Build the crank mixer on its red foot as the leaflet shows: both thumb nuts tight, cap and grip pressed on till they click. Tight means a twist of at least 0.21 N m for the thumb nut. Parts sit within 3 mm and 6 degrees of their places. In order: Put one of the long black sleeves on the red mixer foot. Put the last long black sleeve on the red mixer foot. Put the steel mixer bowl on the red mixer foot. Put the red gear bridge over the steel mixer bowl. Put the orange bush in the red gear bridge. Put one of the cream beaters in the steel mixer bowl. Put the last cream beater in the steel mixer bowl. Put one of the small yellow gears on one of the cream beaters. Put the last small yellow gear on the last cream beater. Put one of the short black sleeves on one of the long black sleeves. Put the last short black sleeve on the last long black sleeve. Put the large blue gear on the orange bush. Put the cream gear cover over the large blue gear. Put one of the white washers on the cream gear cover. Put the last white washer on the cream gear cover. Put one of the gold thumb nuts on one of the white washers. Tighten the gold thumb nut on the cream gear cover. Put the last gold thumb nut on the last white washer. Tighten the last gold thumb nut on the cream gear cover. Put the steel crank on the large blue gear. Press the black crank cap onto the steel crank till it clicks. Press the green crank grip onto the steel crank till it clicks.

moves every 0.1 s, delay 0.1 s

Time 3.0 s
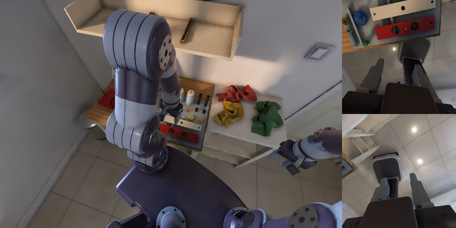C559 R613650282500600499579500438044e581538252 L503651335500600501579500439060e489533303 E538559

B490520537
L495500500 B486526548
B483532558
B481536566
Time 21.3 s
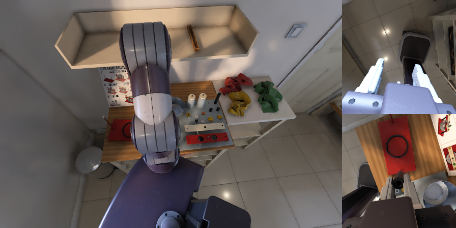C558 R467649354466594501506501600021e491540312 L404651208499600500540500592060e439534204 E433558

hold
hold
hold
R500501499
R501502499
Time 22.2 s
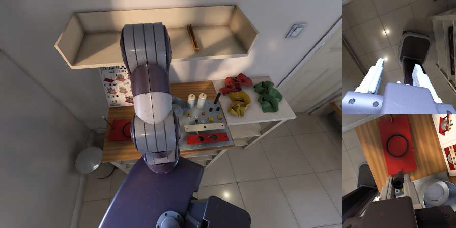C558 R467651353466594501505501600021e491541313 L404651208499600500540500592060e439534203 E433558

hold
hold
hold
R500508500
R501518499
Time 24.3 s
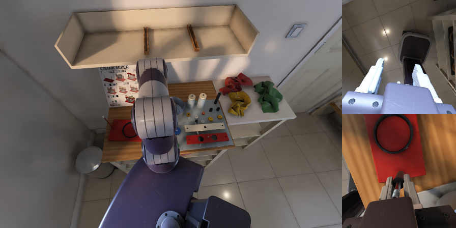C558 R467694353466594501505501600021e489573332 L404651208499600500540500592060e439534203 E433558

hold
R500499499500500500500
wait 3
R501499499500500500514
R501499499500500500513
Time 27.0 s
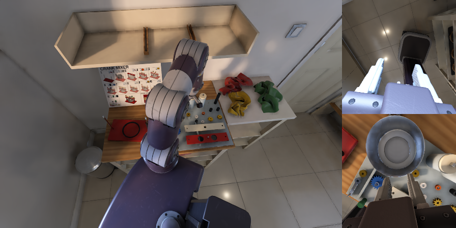C558 R525679381482597516570501572034e519564339 L404651208499600500540500592060e439534203 E433558

R533504516501518499500
R534504516501518499500
R534504516502518499500
R534503516502518499500
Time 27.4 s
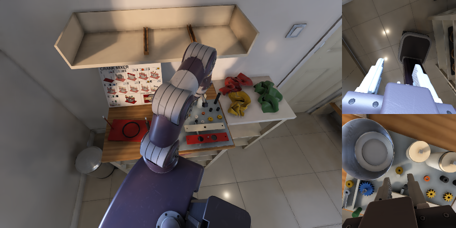C558 R539682388487597521586500551034e526569341 L404651208499600500540500592060e438534203 E433558

R533503516502518499500
R533504516503518499500
R533504516503518500500
R533503516503517501500
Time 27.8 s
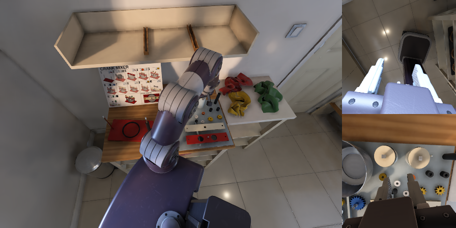C558 R554684395494596527596499527034e532575343 L404651208499600500540500592060e438534203 E433558

R534503516504517501500
R534503516504517500500
R535503516504516500500
R538502518503512500500
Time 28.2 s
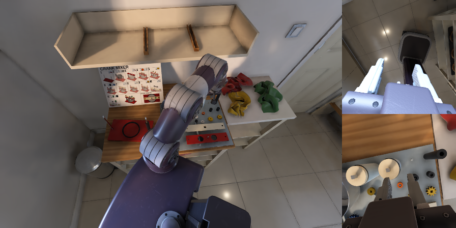C558 R569686402500595532600500503034e538582344 L403651208499600500540500592060e438534203 E433558

R542501521502507501500
R540500520502504500500
R534500517
R524499512
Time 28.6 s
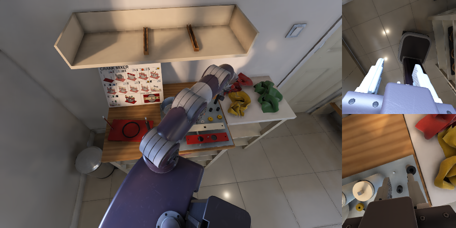C558 R585686410501594533600501495034e545596346 L403651208499600500540500592060e438534203 E433558

R515498507
R507498503
hold
hold
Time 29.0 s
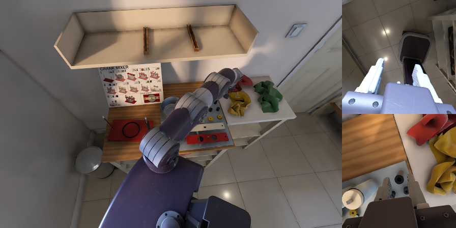C558 R590686412501594534600500495034e547601346 L403651207499600500540500592060e438534203 E433558

R499499500
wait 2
R499505499
R498513498
R498519498
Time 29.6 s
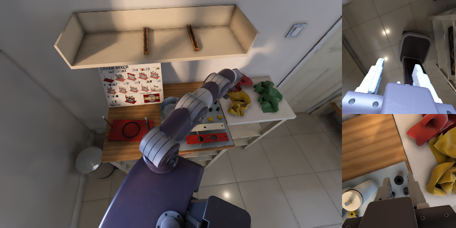C558 R590689412502594534600500495034e547604346 L403651208499600500540500592060e438534203 E433558

R499519499
R499515499
R499509499500500500500
R499504499
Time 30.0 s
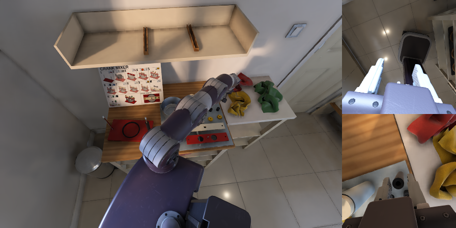C558 R589696411501594534600500495034e547610346 L403651207499600500540500592060e438534203 E433558

R499501499
hold
R499499499500500500466
hold
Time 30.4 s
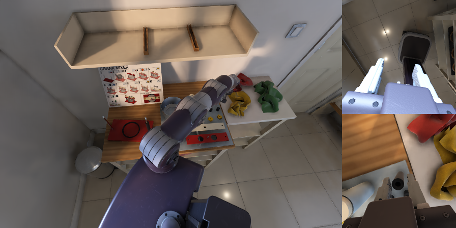C558 R590697411501594534600500495033e547611346 L403651208499600500540500592060e438534203 E433558

hold
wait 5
R498498499
hold
hold
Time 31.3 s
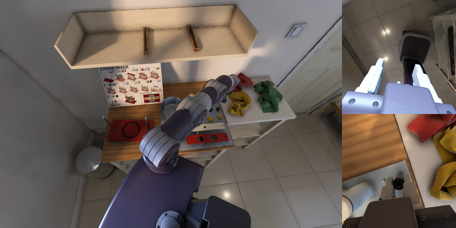C558 R589697411501594534600500495021e547610346 L403651207499600500540500592060e438534203 E433558

R499488500
R499477499
R497472497
R493474495
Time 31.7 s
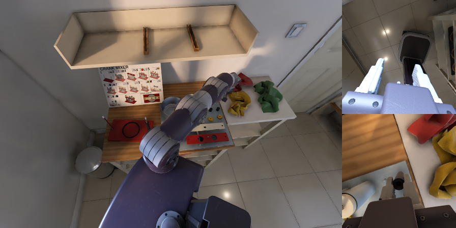C558 R589691411501594534600500495021e547603346 L403651207499600500540500592060e438534203 E433558

R482476489
R471478482
R465474478
R466471478
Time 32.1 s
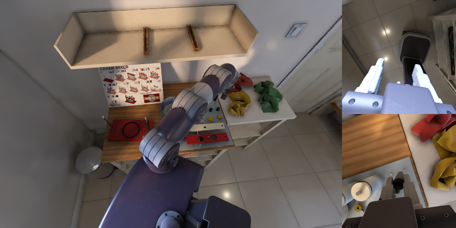C558 R581681406502594534600500495021e541583343 L403651207499600500540500592060e438534203 E433558

R475470484
R485472491
R490474496499499500500
R488475497
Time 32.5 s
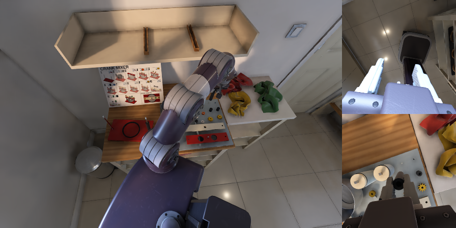C558 R572669401502594534600500495021e536570339 L404651208499600500540500592060e439534203 E433558

R475477492499499498500
R460481488498499497500
R450486485498498496500
R445492484497498496500
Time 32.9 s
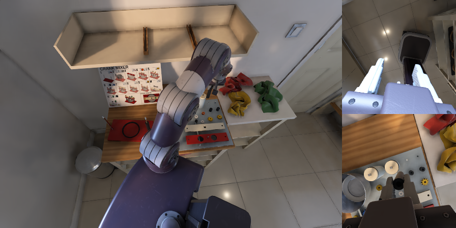C558 R560660397505594533600496497021e525558335 L403651208499600500540500592060e438534203 E433558

R445495484497498497500
R444495484498498498500
R445495484499497499500
R444495484499497500500e472483493 Le501500500
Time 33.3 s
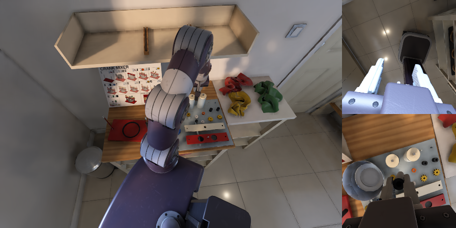C558 R537658391509595531600491500021e512550331 L404651208499600500540500592060e439534203 E433558

R444495484500497502500
R443495485501497503500
R442495485501497504500
R441495485500497504500
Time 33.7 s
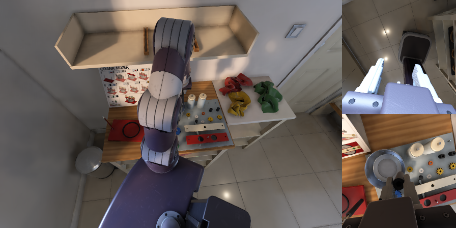C558 R513657385506595532600492504021e501544327 L404651208499600500540500592060e439534203 E433558

R442495485500496505500
R441495485500496506500
R441495485499496506500
R440494485499496505500
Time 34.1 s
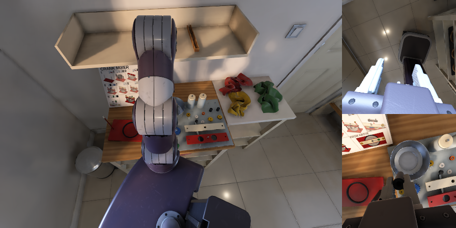C558 R490655379499595532600499509021e491541322 L404651208499600500540500592060e439534203 E433558

R440494485498496505500
R439495484498497506500
R440495484498497506500
R441495484498496504500
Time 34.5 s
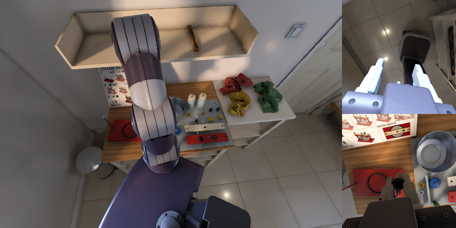C558 R466653373491595530599505513021e482540319 L404651208499600500540500592060e439534203 E433558

R441495483499496503500
R442495483500497502500
R443495484501497500500
R443496484501498498500
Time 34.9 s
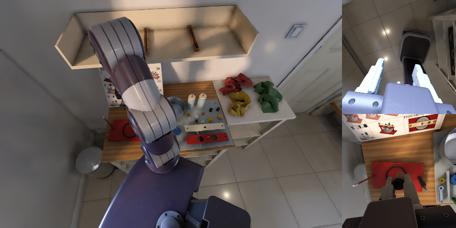C558 R442651366488595529598507518021e472542315 L404651208499600500540500592060e439534203 E433558

R444496485502498498500
R447496485502498498500
R454495487502498498500
R463496490502498498500
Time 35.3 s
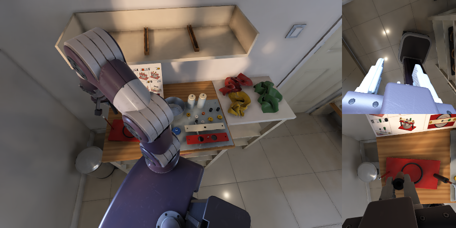C558 R419649360492595531598502520021e461546312 L404651208499600500540500592060e439534203 E433558

R473497493
R484498496501499500500
R492498498
R498499499500500500500
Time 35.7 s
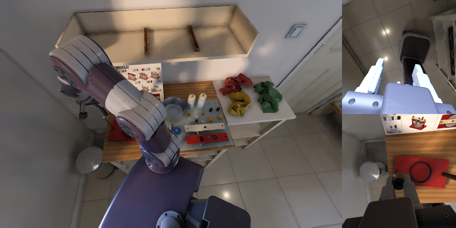C558 R409649358493594533598499522021e457548311 L404651208500600500540500592060e440534203 E433558

R501499499
hold
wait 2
R502499500
R503500500
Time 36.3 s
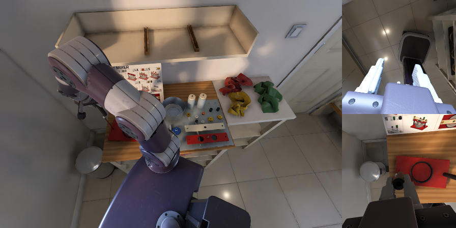C558 R409649358493594533598499522021e456548311 L404651208500600500540500592060e439534203 E433558

hold
R502499500
hold
hold
R495499497
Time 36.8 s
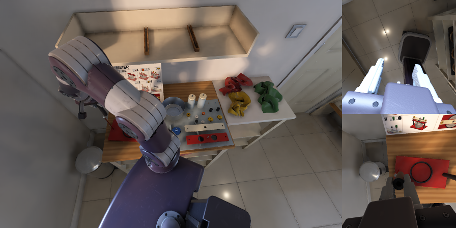C558 R409649358493594533598499522021e457548311 L404651208500600500540500592060e439534203 E433558

R490500496
R490501496
R493502497
R497501498
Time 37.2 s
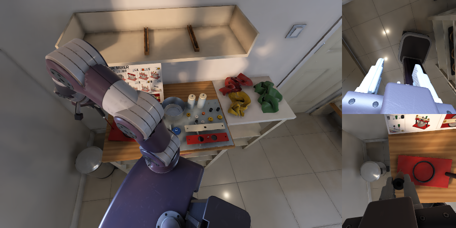C558 R405650357494594533598499522021e454549311 L404651208500600500540500592060e440534203 E433558

hold
hold
hold
hold
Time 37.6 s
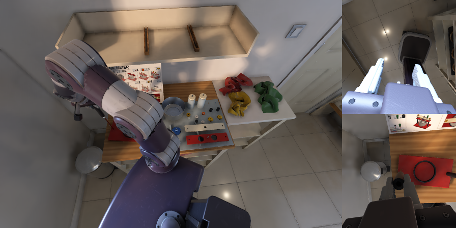C558 R405650357493594533598499522021e454549311 L404651208500600500540500592060e439534203 E433558

R501501499
R501503499
R501504500
R501503500
R501503499
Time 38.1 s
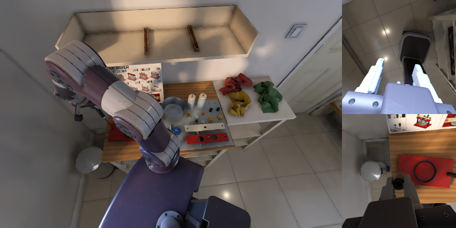C558 R405651357493594533598499522021e453550312 L404651208500600500540500592060e439534203 E433558

R501502499
hold
hold
hold
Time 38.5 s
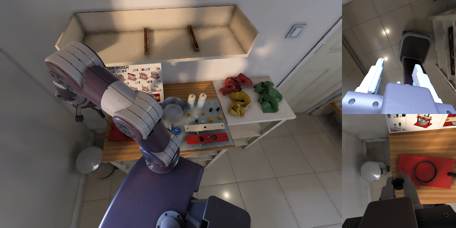C558 R405652357493594533598499522021e453551312 L404651208500600500540500592060e439534203 E433558

R501508499
R502518499
R501524499
R501526499
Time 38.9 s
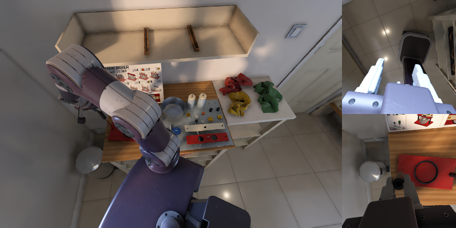C558 R405659357493594533598499522021e450554313 L404651208500600500540500592060e439534203 E433558

R501528499
R502528499
R502528499
R502527499
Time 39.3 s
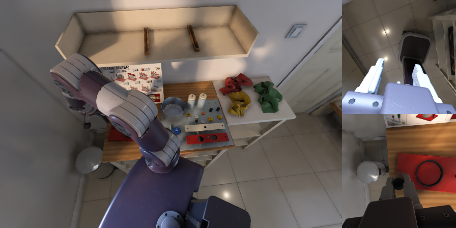C558 R405671357493594533598499522021e446562316 L404651208500600500540500592060e440534203 E433558

R501527499
R501528499
R502528499
R502527499
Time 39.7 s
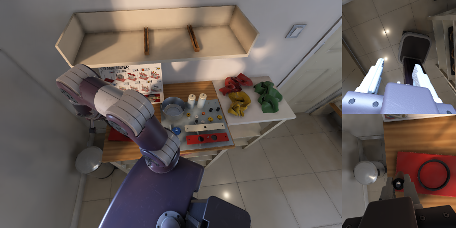C558 R405684356493594533598499522021e442572318 L404651208500600500540500592060e440534203 E433558

R502525499
R502522499
R502515499
R502508499
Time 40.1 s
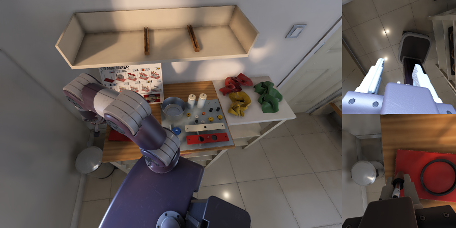C558 R405693356493594533598500522021e441580319 L404651208500600500540500592060e440534203 E433558

hold
hold
hold
R502500499500500500514
R502500499500500500513
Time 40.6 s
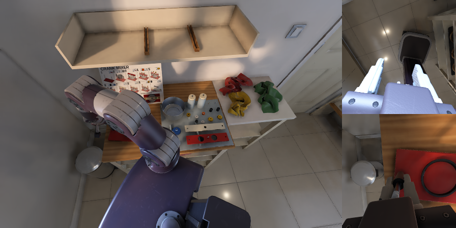C558 R405694356493594533598500522022e440580319 L404651208500600500540500592060e440534203 E433558

R501499499
hold
R501494499
R503487497
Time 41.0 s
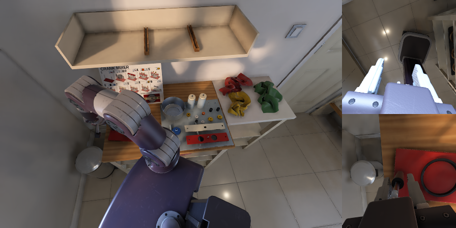C558 R405694356493594533598500522034e440580319 L404651208500600500540500592060e439534203 E433558

R507479489
R514473478
R518467471
R521465468
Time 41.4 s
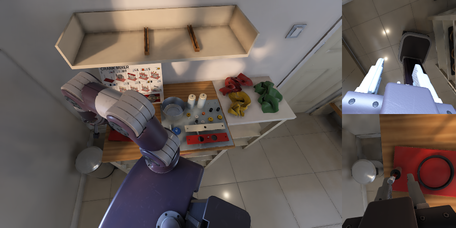C558 R409685350493594533598500522034e447569312 L404651208500600500540500592060e440534203 E433558

R518467472
R513470480e513470486 Le501500500
R509474489499501499492
R508477496498501499500
